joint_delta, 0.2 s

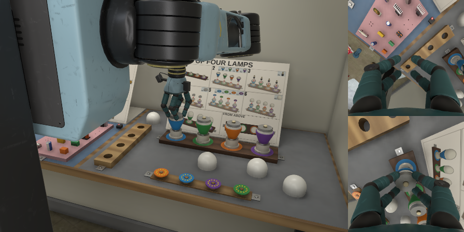R joints 85 21 -101 73 -91 76 -108, 540 -90 105, 0 0 -100, 94 -34 0, 22, tips 19 -20 130, 19 19 130, -19 20 130, -19 -21 130. L joints 89 50 -90 121 -91 90 26, 398 148 202, 1 0 -100, 70 -71 0, 19, tips 19 18 131, 19 -18 131, -19 -18 131, -19 18 131. Torso joints 740. Base. Camera -332 -390 469, 87 31 -38, 34 -94 1

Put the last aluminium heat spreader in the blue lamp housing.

R500500500501499499501487t500499500i500501500m500501500r500499500 L500500500500500500500499i500500500m500500499r500500500 B500500500
